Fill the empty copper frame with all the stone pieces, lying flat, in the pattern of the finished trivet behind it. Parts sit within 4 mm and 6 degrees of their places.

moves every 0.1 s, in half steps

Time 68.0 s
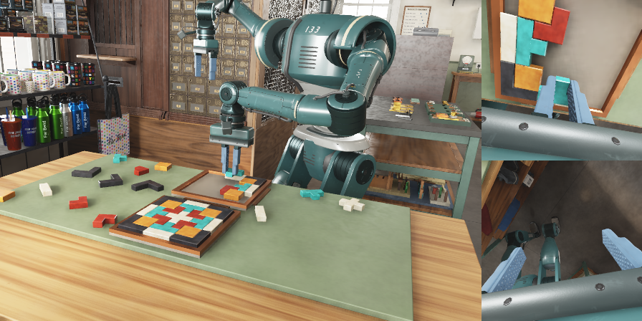C517 R470534614500600501451499587110e486462685 L498589514500600500407500537019e561535474

L500520498
L502524500500500500500
L502520500
L500512500500502500510
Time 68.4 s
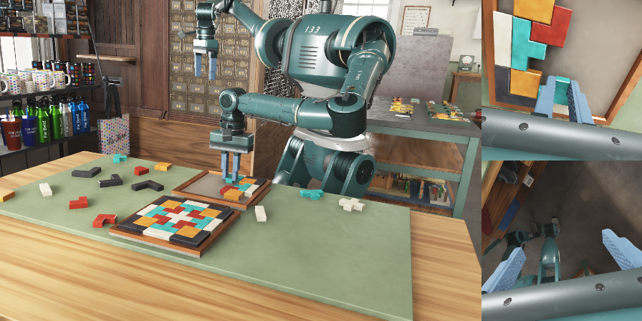C517 R470534614500600501451499587110e486462685 L498593514500600500407500536019e562537474

L500506500500500500505
hold
hold
L500496498
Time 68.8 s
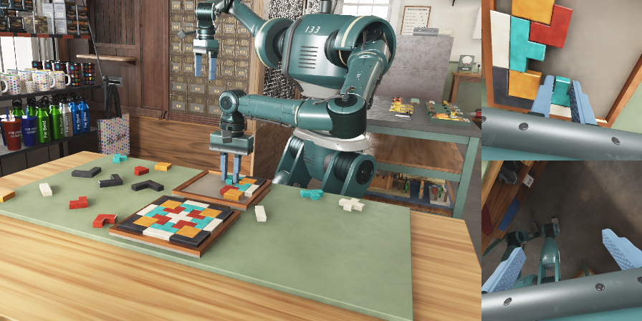C517 R470534614500600501451499587110e486462685 L498594514500600500407500536024e562537474

L500484498
L500472500
L500466502
L500462502
